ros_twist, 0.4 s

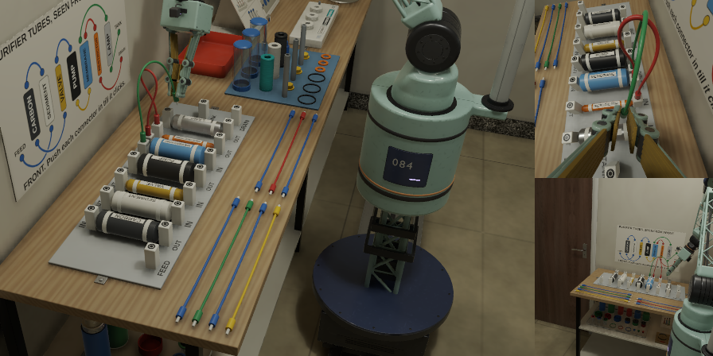R 208 -664 148, 49 2 -87, -22 -97 -14, 13. Base. Camera 1765 -29 1075, -79 -18 -59, -26 96 5

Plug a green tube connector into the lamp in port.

twist: {linear: {x: -0.059, y: -0.075, z: -0.049}, angular: {x: -0.32, y: -0.09, z: 0.26}}
gripper: {position: 0.000}
cmd_vel: {linear: {x: 0.000, y: 0.000}, angular: {z: 0.000}}
